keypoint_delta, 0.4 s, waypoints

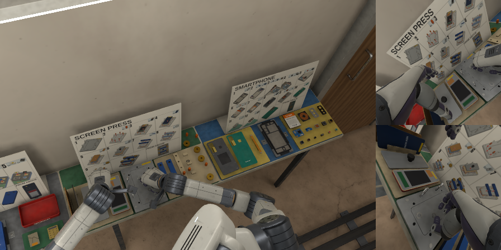R -41 1377 515, -3 100 2, -80 -3 60, 9, tips 18 29 106, 18 64 107, 6 43 74, -10 40 66, -22 39 60. L -188 1232 454, 0 100 0, 24 0 -97, 96, tips 15 12 123, 21 -106 124, 4 -106 125, -13 -107 122, -28 -104 102. Base. Camera 1404, 7 86 51, 100 -8 0

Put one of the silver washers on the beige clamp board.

R503523500503500497496499502t500500500i500500500m500500500r501500500l500500500 B500500500
